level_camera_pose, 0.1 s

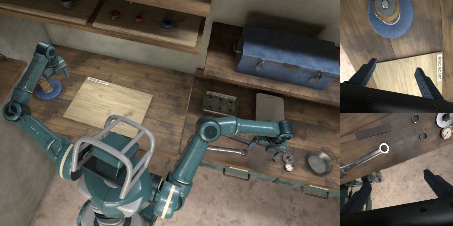R 510 1023 428, 0 100 0, 94 0 -34, 110. L -493 1052 804, -1 100 -1, 66 2 75, 80. Base. Camera 2096, 7 86 51, 100 -8 0
R628756357500600500594500466110 L377763451499600499566502575080 B500500500

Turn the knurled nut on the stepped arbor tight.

done
